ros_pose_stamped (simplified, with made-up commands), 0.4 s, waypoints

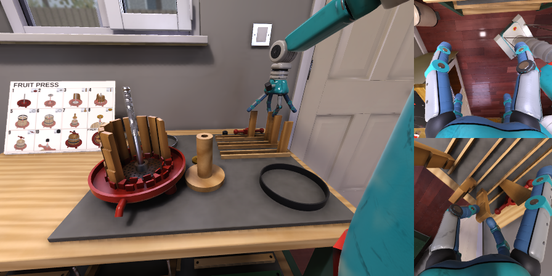R 380 -689 135, 1 1 -100, 74 -67 0, 22, tips 0 -18 123, 96 0 109, 0 18 123, -92 0 112. L 411 289 403, 0 0 -100, 0 -100 0, 126, tips 0 73 123, 73 0 123, 0 -73 123, -73 0 123. Base. Head -46 24. Camera 141 -67 298, 63 -66 -41, -72 -70 0
right_pose: {position: {x: 0.3800, y: -0.6889, z: 0.1350}, orientation: {x: -0.913, y: -0.407, z: -0.006, w: 0.004}}
right_gripper: {position: 0.0218}
right_thumb: {thumb_x: 0.0000, thumb_y: -0.0176, thumb_z: 0.1227}
right_index: {index_x: 0.0962, index_y: 0.0000, index_z: 0.1086}
right_middle: {middle_x: 0.0000, middle_y: 0.0176, middle_z: 0.1228}
right_ring: {ring_x: -0.0921, ring_y: 0.0000, ring_z: 0.1122}
left_pose: {position: {x: 0.4110, y: 0.2891, z: 0.4032}, orientation: {x: 1.000, y: -0.001, z: 0.000, w: 0.000}}
left_gripper: {position: 0.1261}
left_thumb: {thumb_x: 0.0000, thumb_y: 0.0727, thumb_z: 0.1231}
left_index: {index_x: 0.0728, index_y: 0.0000, index_z: 0.1231}
left_middle: {middle_x: 0.0000, middle_y: -0.0728, middle_z: 0.1231}
left_ring: {ring_x: -0.0728, ring_y: 0.0000, ring_z: 0.1231}
base: {forward: 0.0000, left: 0.0000, turn_left: 0.000}
head: {pan: -0.802, tilt: 0.419}

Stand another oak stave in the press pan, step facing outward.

right_pose: {position: {x: 0.3796, y: -0.6882, z: 0.1354}, orientation: {x: -0.913, y: -0.407, z: -0.006, w: 0.003}}
right_gripper: {position: 0.0175}
right_thumb: {thumb_x: 0.0000, thumb_y: -0.0136, thumb_z: 0.1227}
right_index: {index_x: 0.0960, index_y: 0.0000, index_z: 0.1088}
right_middle: {middle_x: 0.0000, middle_y: 0.0136, middle_z: 0.1228}
right_ring: {ring_x: -0.0954, ring_y: 0.0000, ring_z: 0.1089}
left_pose: {position: {x: 0.4111, y: 0.2894, z: 0.4031}, orientation: {x: 1.000, y: -0.001, z: 0.000, w: 0.000}}
base: {forward: -0.0001, left: 0.0000, turn_left: 0.000}
